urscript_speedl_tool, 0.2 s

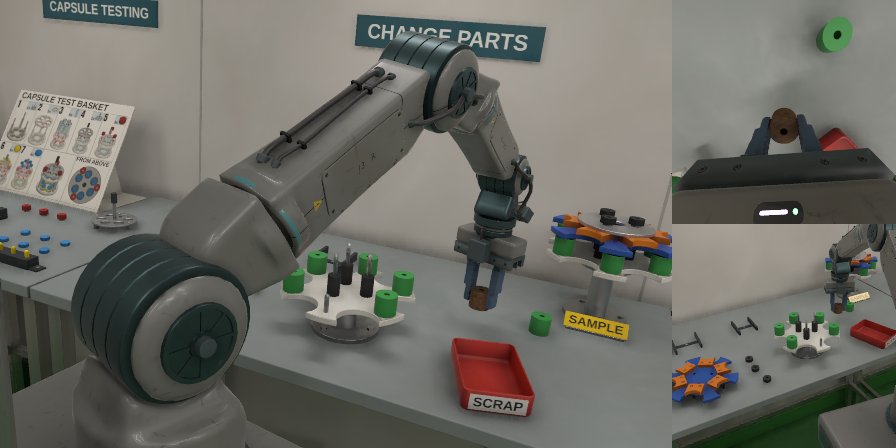R 290 407 926, -1 100 0, 70 1 -72, 34. Base. Camera 476, 3 30 95, 100 -8 0

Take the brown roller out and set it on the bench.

speedl(in_tool([0.027, 0.013, 0.143, 0.01, -0.01, 0.05]), a=5)
rq_move(255)
set_base([0.000, 0.000, 0.00])
